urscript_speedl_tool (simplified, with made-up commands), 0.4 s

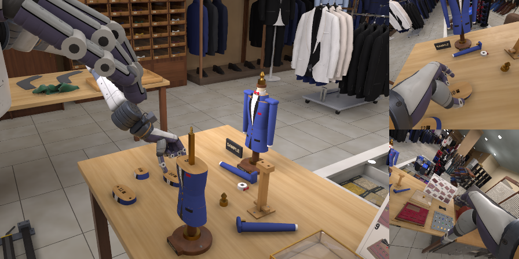R -105 92 237, 31 94 12, 88 -34 33, 96, tips 15 -12 123, 21 106 124, 4 106 125, -13 107 122, -28 104 102. L -64 549 965, 29 90 -31, -73 0 -68, 44, tips 15 -6 125, 15 -87 125, 6 -43 74, -10 -40 66, -22 -39 60. Camera 1458, 0 40 92, 100 0 0

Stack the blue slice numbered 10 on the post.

right: speedl(in_tool([0.000, 0.000, 0.000, 0.00, 0.00, 0.00]), a=5)
right: rq_move(0)
right: set_thumb([0.000, 0.000, 0.000])
right: set_index([0.000, 0.000, 0.000])
right: set_middle([0.000, 0.000, 0.000])
right: set_ring([0.000, 0.000, 0.000])
right: set_little([0.000, 0.000, 0.000])
left: speedl(in_tool([-0.042, 0.000, 0.093, 0.00, 0.00, 0.00]), a=5)
left: rq_move(156)
left: set_thumb([0.000, -0.011, 0.000])
left: set_index([0.000, 0.016, 0.000])
left: set_middle([0.000, 0.000, 0.000])
left: set_ring([0.000, 0.000, 0.000])
left: set_little([0.000, 0.000, 0.000])
